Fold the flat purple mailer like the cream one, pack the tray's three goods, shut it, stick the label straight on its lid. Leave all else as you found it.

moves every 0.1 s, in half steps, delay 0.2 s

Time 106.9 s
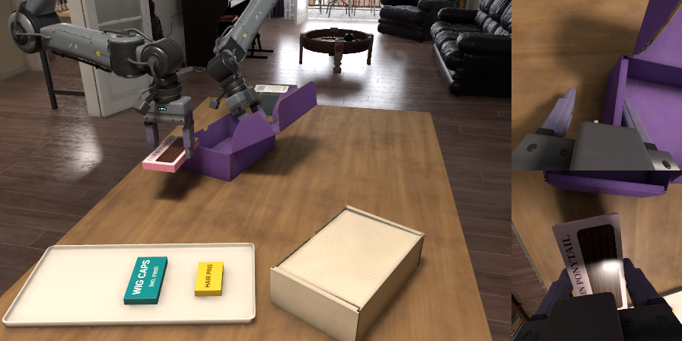C527 R456610495500600499597500475074e371547525 L505629566551582472452500412062e520528634

R550500591502514500500
R552500590500514500500
R551500587500516500500
R553500586502516500500
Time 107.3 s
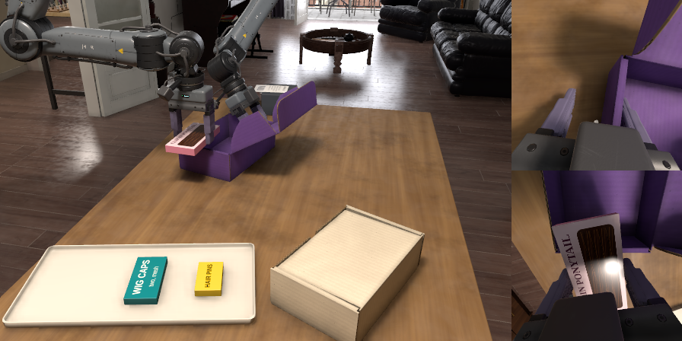C527 R466610515500600500594500465074e377550513 L505629566551582472452500412062e520528634

R551500587502516500500
R544498574500514500500
R533498552500510500500
R517500527
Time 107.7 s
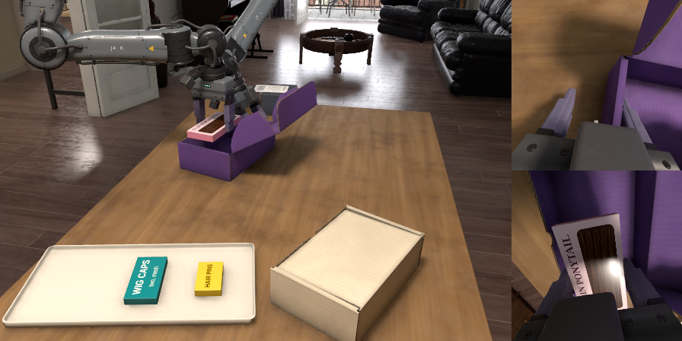C527 R477610534500600500589500454074e391553511 L505629566551582472452500412062e520528634

hold
hold
hold
R502518500
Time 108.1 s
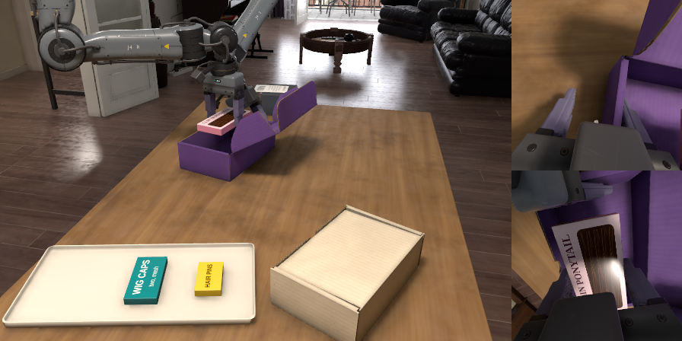C527 R480610539500600500587500452074e394553512 L505629566551582472452500412062e520528634

R504540499
R503560497
R505572497
R505574497
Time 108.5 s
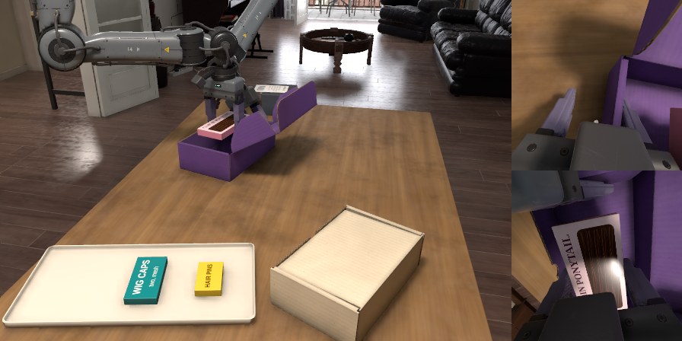C527 R481616539500600500588500452074e395553513 L505629566551582472452500412062e520528634

R504566499e511502514
R502546500
R500526502500500500512 L500500500
R501512498
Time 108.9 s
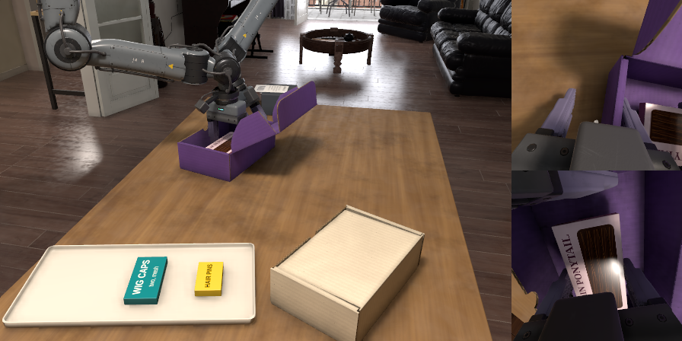C527 R482631539500600500588500452074e398554515 L505629566551582472452500412062e520529634

hold
hold
R498500500
hold
